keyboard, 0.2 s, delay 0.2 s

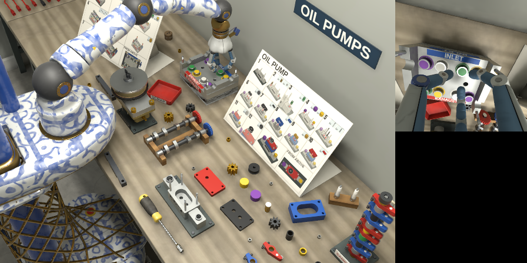R 91 1139 1363, 2 100 1, 26 1 -97, 35, tips 0 -26 146, 22 13 147, -22 13 147. Base. Camera 1236, 0 74 67, 100 -1 0

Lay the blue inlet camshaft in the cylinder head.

> a27 r14 s29 q18
